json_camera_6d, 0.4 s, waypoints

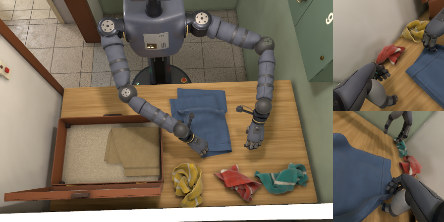R 172 187 1392, 2 35 94, 91 37 -16, 35, tips 15 21 125, 21 72 126, 4 72 126, -12 73 122, -28 75 109. L 411 142 1316, 2 35 94, 16 -93 34, 54, tips 15 -12 124, 21 -81 125, 4 -82 125, -12 -82 121, -28 -84 109. Base. Camera 1402, -2 -35 -94
{"right": {"position": [0.172, 0.187, 1.392], "rotation": [0.406, -0.858, 0.314, 0.913, 0.374, -0.162], "gripper": 0.035, "thumb": [0.015, 0.021, 0.125], "index": [0.021, 0.072, 0.126], "middle": [0.004, 0.072, 0.126], "ring": [-0.012, 0.073, 0.122], "little": [-0.028, 0.075, 0.109]}, "left": {"position": [0.411, 0.142, 1.316], "rotation": [-0.987, -0.143, 0.072, 0.159, -0.925, 0.345], "gripper": 0.054, "thumb": [0.015, -0.012, 0.124], "index": [0.021, -0.081, 0.125], "middle": [0.004, -0.082, 0.125], "ring": [-0.012, -0.082, 0.121], "little": [-0.028, -0.084, 0.109]}, "base": [0.000, 0.000, 0.000]}

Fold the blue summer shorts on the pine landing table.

{"right": {"position": [0.172, 0.187, 1.391], "rotation": [0.407, -0.858, 0.314, 0.913, 0.374, -0.162], "gripper": 0.021, "thumb": [0.015, 0.029, 0.125], "index": [0.021, 0.063, 0.126], "middle": [0.004, 0.063, 0.126], "ring": [-0.012, 0.065, 0.122], "little": [-0.028, 0.067, 0.109]}, "left": {"position": [0.411, 0.141, 1.316], "rotation": [-0.987, -0.143, 0.072, 0.159, -0.925, 0.345], "gripper": 0.054, "thumb": [0.015, -0.012, 0.124], "index": [0.021, -0.081, 0.125], "middle": [0.004, -0.082, 0.125], "ring": [-0.012, -0.082, 0.122], "little": [-0.028, -0.084, 0.109]}, "base": [0.000, 0.000, 0.000]}
